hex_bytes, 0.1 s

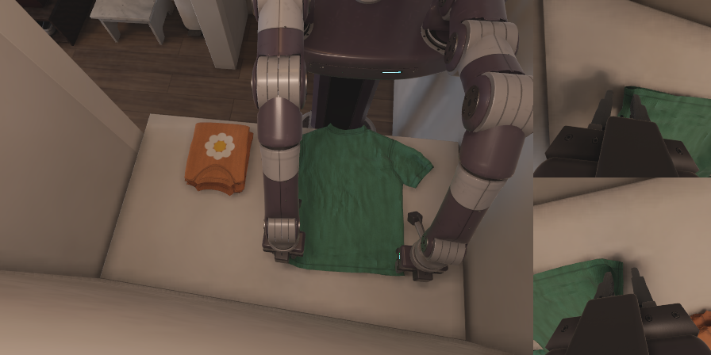R -33 869 108, -2 99 -10, -99 0 14, 34. L 273 878 65, -1 99 -10, -100 0 9, 34. Base. Camera 916, -9 94 34, 100 9 0

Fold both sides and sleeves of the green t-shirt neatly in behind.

805800822800800800A4B806801812800800800A49800800800
